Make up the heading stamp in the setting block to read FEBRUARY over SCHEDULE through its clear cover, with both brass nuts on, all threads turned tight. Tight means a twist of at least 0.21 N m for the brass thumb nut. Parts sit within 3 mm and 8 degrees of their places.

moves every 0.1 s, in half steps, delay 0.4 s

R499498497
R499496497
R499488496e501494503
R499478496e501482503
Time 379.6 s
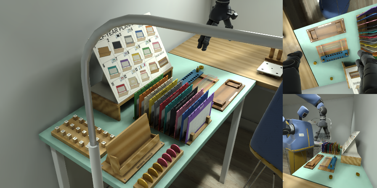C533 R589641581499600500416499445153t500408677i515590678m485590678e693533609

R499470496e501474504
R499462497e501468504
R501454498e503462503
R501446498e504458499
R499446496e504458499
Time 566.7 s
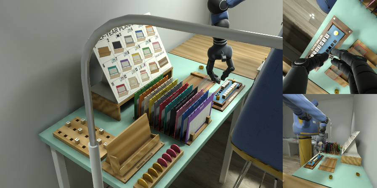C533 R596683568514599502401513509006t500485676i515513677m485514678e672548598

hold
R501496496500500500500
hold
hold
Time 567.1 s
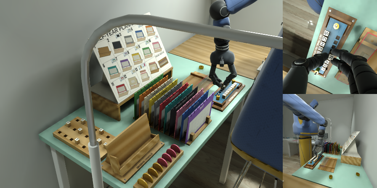C533 R600691570515599499406514530006t500485676i515513677m485514678e677553597

R499502497
R499508497
R501510498e502502501
R501506498e506500500
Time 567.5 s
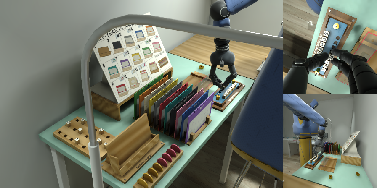C533 R601691570515599499406514531006t500485676i515513677m485514678e678554597

R501504498e504504499
R501506496e506504500
R499506496
R499506496
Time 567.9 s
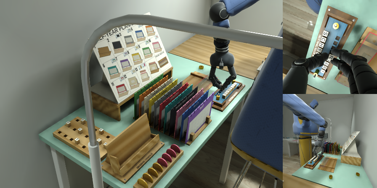C533 R600693570515599499406514530006t500485676i515513677m485514678e677554598

hold
R501498498
hold
hold
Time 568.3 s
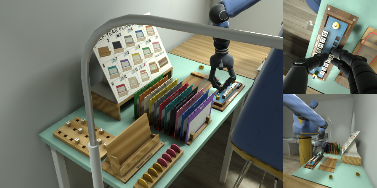C533 R600695570515599499406514530006t500485676i515513677m485514678e676554598

Ri500500501m500494498
hold
R499496496
R498496495
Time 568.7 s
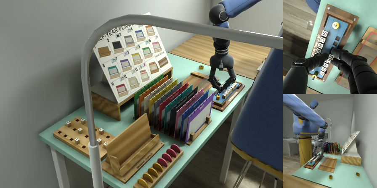C533 R600695570515599499406514530006t500485676i515513677m485514678e676555598

hold
hold
Rt500503499i500499499m500496498
Rt500501500i500499500m500498500
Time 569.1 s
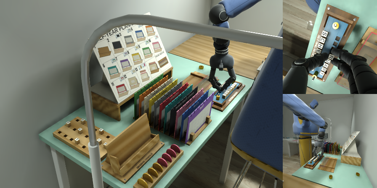C533 R600695570515599499406514530006t500485676i515513678m485514678e676555598

Rt500499500i500501500m500501500
Rt500498500i500503500m500502500
Rt500497500i500504500m500503500
Rt500497500i500504500m500503500
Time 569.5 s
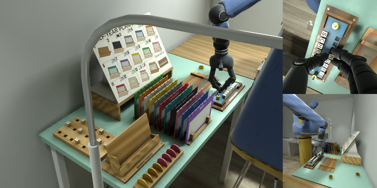C533 R600695570515599499406514530006t500485676i515513678m485514678e675555598

Rt500497500m500503500
Ri500502500
R501496496t500497500i500503500m500503500
R501480496
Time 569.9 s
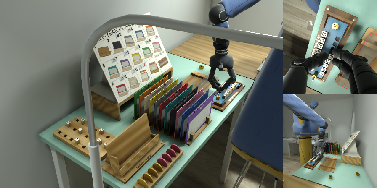C533 R600695570515599499406514530011t500482676i515516678m485516678e675555598

R498462495499498502500
R480448484499482502500
R460440469502462501500e461470507
R437430452502442501500e426458512
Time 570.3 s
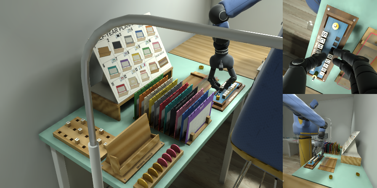C533 R600695570515599499406514530018t500479676i515519678m485519678e675555598

R424424439499430502500e414452509
R419422435499424502500e413450507
R421424436499422502500e410450502
R419432435497422501500e406452496
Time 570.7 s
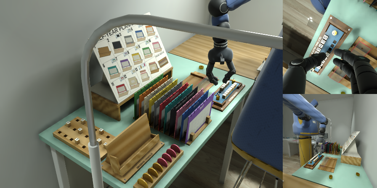C533 R594683565513599502401512511020t500478676i515520678m485520678e673550598

R412444432497422501500e398458493
R407464426497422501500e389470490
R402476424497420501500e386482487
R402490424496422501500e388492481
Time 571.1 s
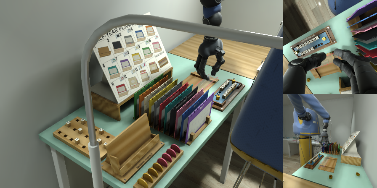C533 R576666552508599509412511453020t500478676i515520678m485520678e652538600

R401496422496424501500e389496477
R402496424497424501500e395500473
R404498425497424501500e401500469
R402496424497424501500e406502466
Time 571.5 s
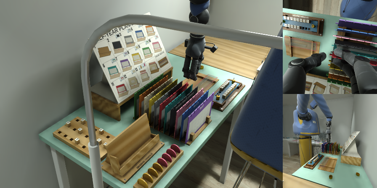C533 R555659536502599511456510411020t500478676i515520678m485520678e624530597

R400496424496424501500e411502464
R400498424496424501500e414506461
R399498426497424501500e416504457
R397498433498422499500e418500451
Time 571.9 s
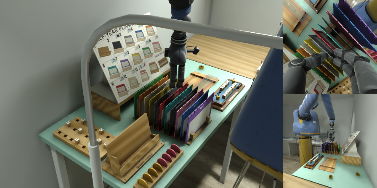C533 R532659519497600508514509401020t500478676i515520678m485520678e597528589

R390496446498420499500e426500452
R386498469498422499500e439498457
R384498490500424500500e444490454
R381498506500424500500e446476449
